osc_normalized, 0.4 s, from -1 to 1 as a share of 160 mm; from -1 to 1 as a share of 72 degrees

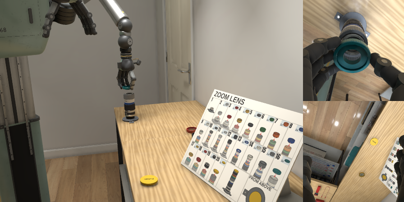R 514 45 1348, 0 0 -100, 0 100 0, 126, tips 0 -75 145, 23 74 147, 0 74 147, -23 74 147. L 87 548 1040, 0 -1 -100, 100 -2 0, 50, tips 0 32 145, 23 -27 146, 0 -35 147, -23 -28 146. Base. Camera 1449 -395 1363, -76 61 -24, 64 77 -5

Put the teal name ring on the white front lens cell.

[0.000, 0.000, 0.000, 0.000, 0.000, 0.000, -1.00, 0.000, 0.000, 0.000, 0.000, 0.000, 0.000, 0.000, 0.000, 0.000, 0.000, 0.000, 0.000, -0.004, 0.022, -0.125, 0.000, 0.000, 0.000, 0.44, 0.000, 0.000, 0.000, 0.000, 0.000, 0.000, 0.000, 0.000, 0.000, 0.000, 0.000, 0.000, 0.000, 0.000, 0.000]
